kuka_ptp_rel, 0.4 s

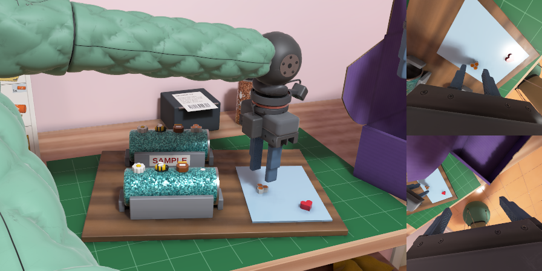R joints 115 39 -95 103 -69 97 -116, 729 -122 1073, 0 0 -100, 0 -100 0, 110. L joints 108 38 -109 104 102 -79 3, 773 134 863, 0 0 -100, -86 -51 0, 37. Torso joints 481. Camera 29 249 1276, 90 0 -43, 1 -100 4

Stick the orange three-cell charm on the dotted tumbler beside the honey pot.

L: PTP_REL {A1 -0.47, A2 -0.03, A3 -0.39, A4 0.10, A5 -0.50, A6 0.61, A7 0.13}
